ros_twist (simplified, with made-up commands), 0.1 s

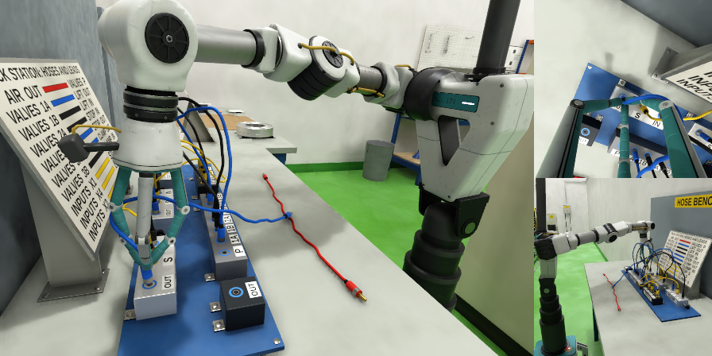R 729 145 91, 9 -1 -100, -6 -100 1, 2, tips 0 -7 197, 8 6 199, -2 5 198. Base. Camera 682 523 354, -29 -89 -35, -96 29 6

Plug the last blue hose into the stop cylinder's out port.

twist: {linear: {x: -0.005, y: -0.001, z: -0.014}, angular: {x: 0.00, y: 0.00, z: 0.00}}
gripper: {position: 0.068}
thumb: {thumb_x: 0.000, thumb_y: 0.000, thumb_z: 0.000}
index: {index_x: 0.000, index_y: 0.000, index_z: 0.000}
middle: {middle_x: 0.000, middle_y: 0.000, middle_z: 0.000}
cmd_vel: {linear: {x: 0.000, y: 0.000}, angular: {z: 0.00}}
